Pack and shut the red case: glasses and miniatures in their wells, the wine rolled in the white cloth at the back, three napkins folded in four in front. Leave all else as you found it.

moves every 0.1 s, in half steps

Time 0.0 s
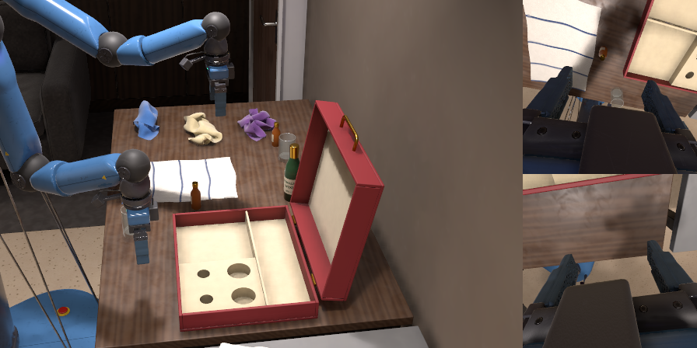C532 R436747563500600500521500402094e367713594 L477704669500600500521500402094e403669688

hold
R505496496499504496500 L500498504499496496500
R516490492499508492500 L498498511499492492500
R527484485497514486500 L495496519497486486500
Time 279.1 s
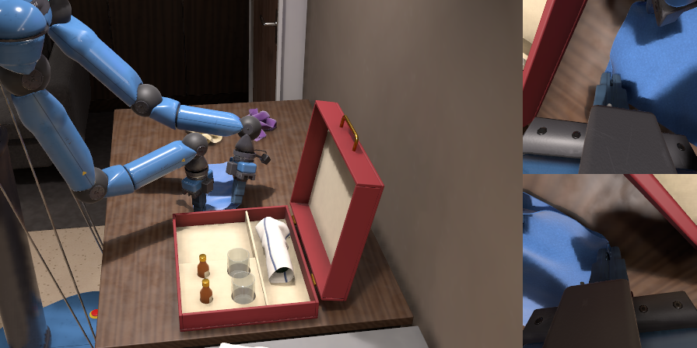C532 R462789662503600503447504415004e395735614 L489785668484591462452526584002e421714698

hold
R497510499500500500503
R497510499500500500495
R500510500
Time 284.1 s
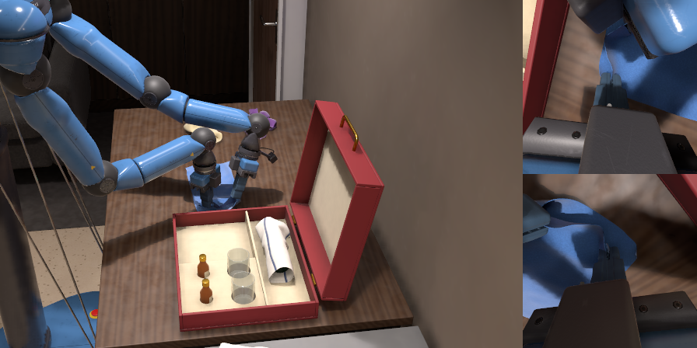C532 R467787668502600504451505413002e401732619 L488781671473593474468516593002e428706696

R496500495500500500510
R494500490500500500522
R493500488
R493500488500500500532
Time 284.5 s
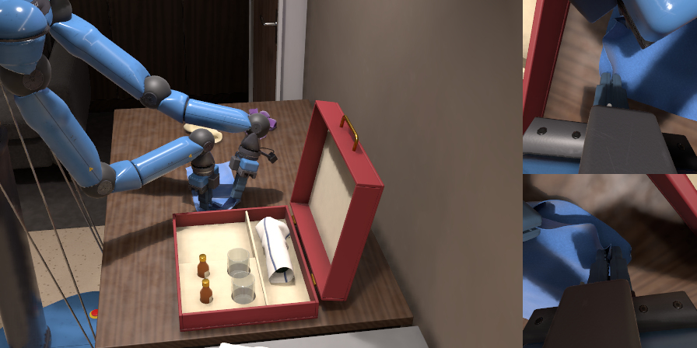C532 R466787666502600504451505413015e400733617 L488781671473593474468516593002e428706696

R494500490
R495498491500500500520
R495498491
R495500491
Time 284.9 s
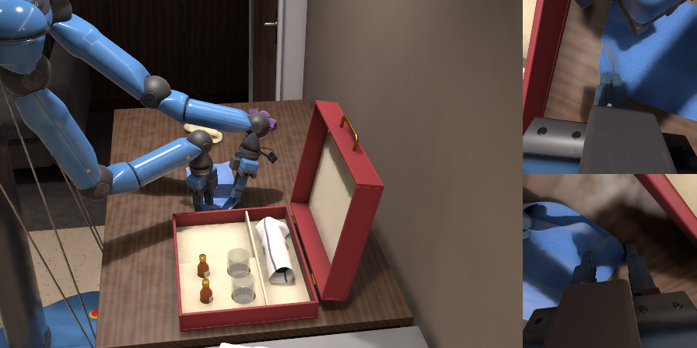C532 R464787664502600504451505413042e398733616 L488781671473593474468516593002e428706696

hold
R499500498
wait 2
R500500500
R500502500
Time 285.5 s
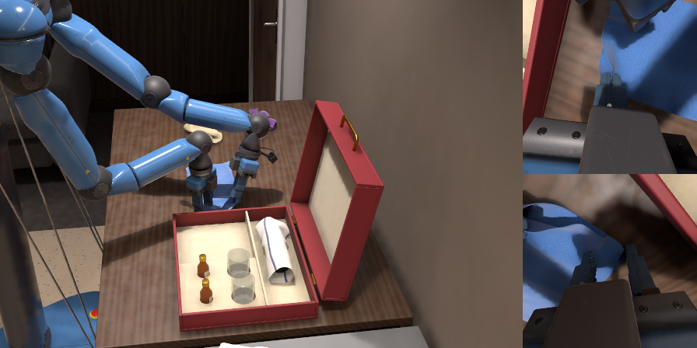C532 R464788663502600504451505413042e397734615 L488781671473593474468516593002e428706696

R500506500
R500508500
R500508500
R498508501
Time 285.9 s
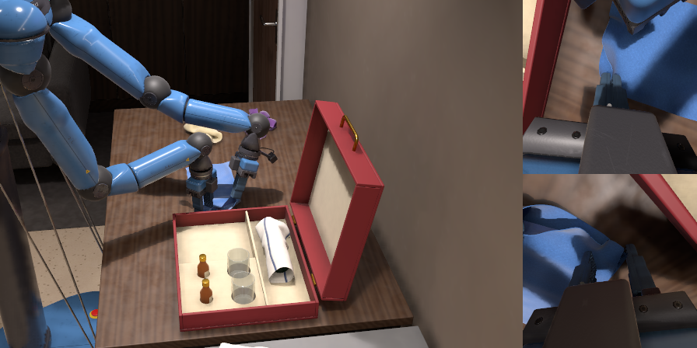C532 R464789663502600504451505413042e398734615 L488781671473593474468516593002e428706696

R498508501
L500500500
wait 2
R500510500500500500495
R501510502500500500490
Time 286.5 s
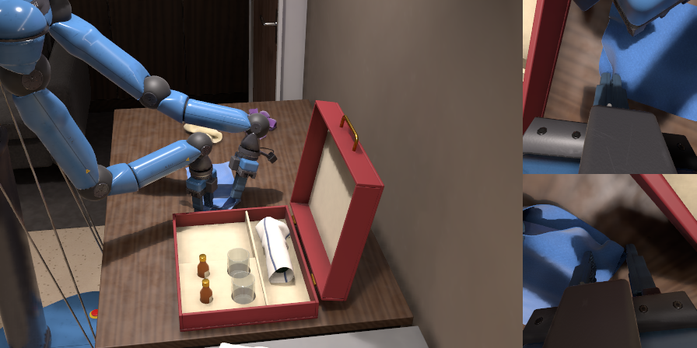C532 R464789663502600504451504413042e398734616 L488781670473593474468516593002e428706696

R501510504500500500490
R502510506502500499490
R502510506
R501510504500500500490
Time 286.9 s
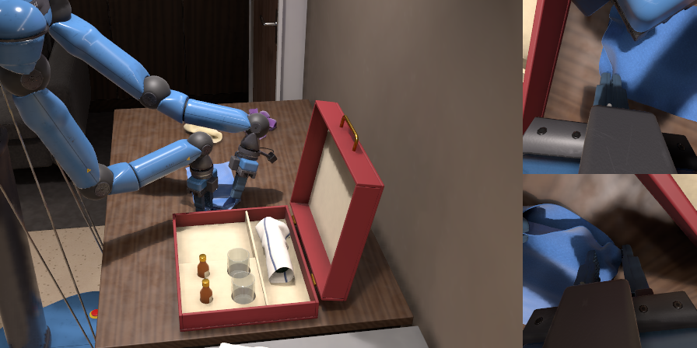C532 R465789664502600503451504413032e399733616 L488781670473593474468516593002e428706696

R501510504500500500490
R501510504502500499490
R501508504502500499497
R501508504500500500492
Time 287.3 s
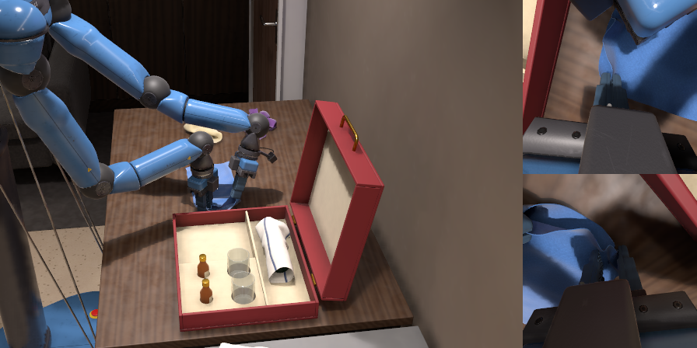C532 R465789665502600503451504413023e399733617 L488781670473593474468516593002e428706696

R502510506
R502510506502500499490
R501508504
R501510502500500500497
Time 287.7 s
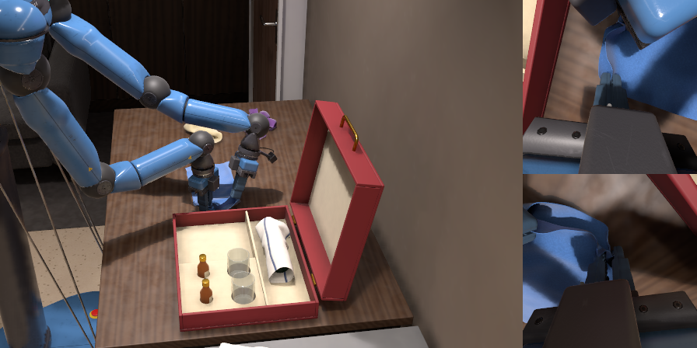C532 R466789666502600504451505413012e400733617 L488781671473593474468516593002e428706696

R501510504
R501510504500500500497
R501510504
R501510502
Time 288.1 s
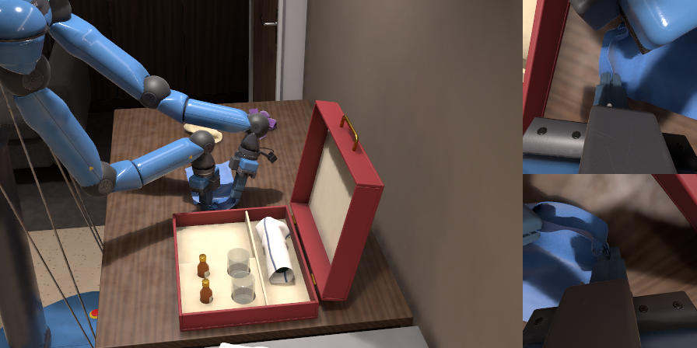C532 R466789667503600504451505413003e400732618 L488781670473593474468516593002e428706696

R501510504
R501510504
hold
hold
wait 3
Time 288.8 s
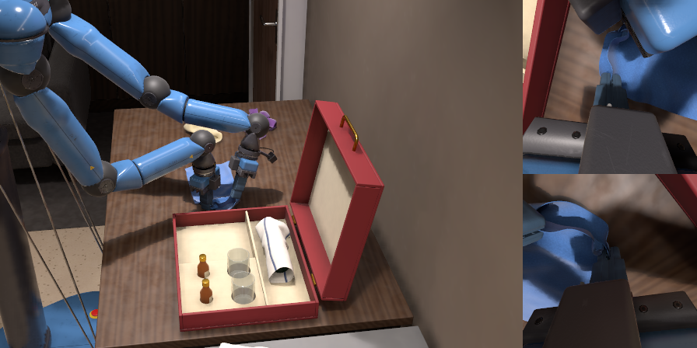C532 R467789667503600504451505413003e401732618 L488781670473593474468516593002e428706696

R498502501499496498500 L501498502
R496494501498492494500 L501492504
R495482504496486489500 L501488504
R493470503497482486500 L500484504
